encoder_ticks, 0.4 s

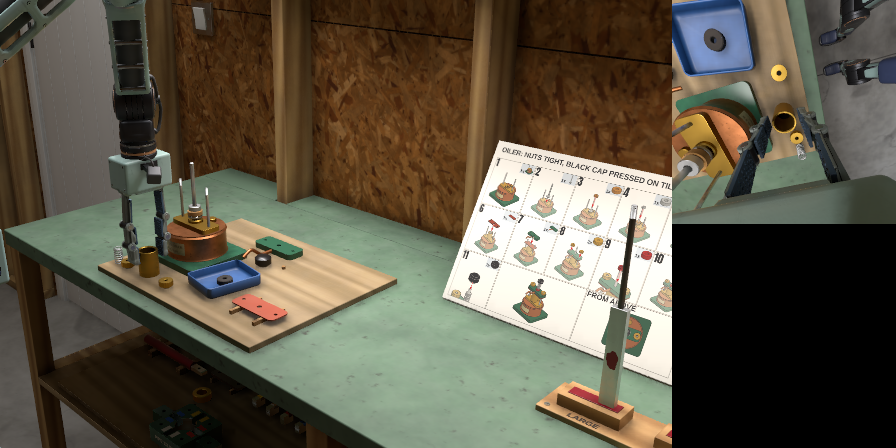R joints 17 48 37 117 -53 34 -32, 443 103 65, 0 1 -100, -100 1 0, 48. Torso joints 428. Base. Camera -304 -1131 650, 66 66 -36, 70 -71 0
2245,2594,2474,3378,1442,2433,1687,48,428,0,0,2048

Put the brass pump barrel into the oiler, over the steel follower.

2245,2594,2474,3378,1442,2433,1687,1,428,0,0,2048
